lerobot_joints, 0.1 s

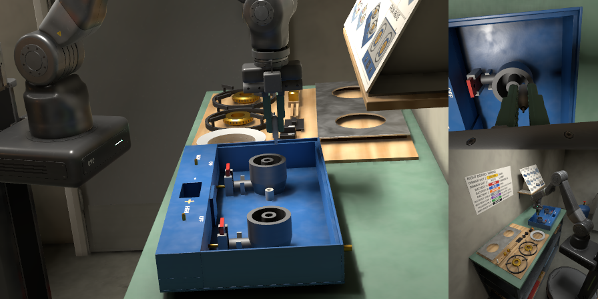R joints 2 45 76 0 58 70, 609 -87 962, 0 0 -100, 95 31 0, 11. Torso joints 499. Base. Camera 1037 -1394 1416, -36 87 -34, 93 35 -8
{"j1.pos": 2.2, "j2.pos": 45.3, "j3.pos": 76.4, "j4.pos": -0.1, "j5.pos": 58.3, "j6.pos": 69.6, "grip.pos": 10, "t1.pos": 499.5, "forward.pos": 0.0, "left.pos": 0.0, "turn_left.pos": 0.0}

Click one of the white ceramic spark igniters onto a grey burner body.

{"j1.pos": 7.6, "j2.pos": 48.1, "j3.pos": 71.8, "j4.pos": -0.4, "j5.pos": 60.0, "j6.pos": 64.5, "grip.pos": 0, "t1.pos": 499.4, "forward.pos": 0.0, "left.pos": 0.2, "turn_left.pos": 0.0}
